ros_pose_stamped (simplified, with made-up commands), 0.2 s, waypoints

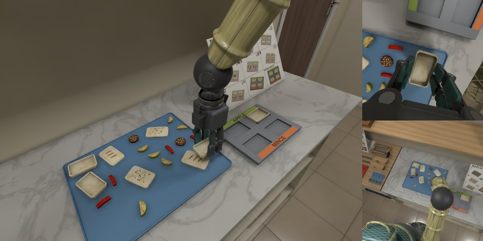R 617 -95 76, 0 1 -100, -100 0 0, 48. Base. Camera 333 173 499, 64 -41 -65, -57 -82 -6
pose: {position: {x: 0.6166, y: -0.0951, z: 0.0763}, orientation: {x: -0.706, y: 0.708, z: 0.004, w: 0.005}}
gripper: {position: 0.0482}
base: {forward: 0.0000, left: 0.0000, turn_left: 0.000}

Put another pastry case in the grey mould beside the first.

pose: {position: {x: 0.6246, y: -0.1510, z: 0.0760}, orientation: {x: -0.712, y: 0.702, z: 0.001, w: 0.003}}
gripper: {position: 0.0472}
base: {forward: 0.0001, left: 0.0000, turn_left: 0.000}
